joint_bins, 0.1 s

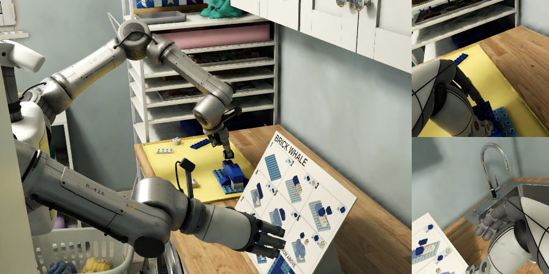R joints 24 133 -56 119 -42 -10 -129, 536 -513 244, 67 47 -57, 57 -82 0, 49, tips 13 18 134, 25 83 135, 7 84 136, -11 84 131. L joints 114 44 -124 87 -93 76 -25, 691 238 91, 35 -2 -94, -3 -100 1, 15, tips 15 -29 134, 17 -71 135, 7 -48 68, -11 -47 60. Torso joints 698. Base. Camera 221 -1362 796, 22 90 -36, 97 -25 -4

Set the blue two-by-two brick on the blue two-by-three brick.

128 128 128 128 128 128 128 121 128 128 128 128 128 128 128 128 128 128 128 128 127 127 128 127 128 129 129 0 128 128 128 128 128 128 128 128 128 128 128 128 128 128 128 128
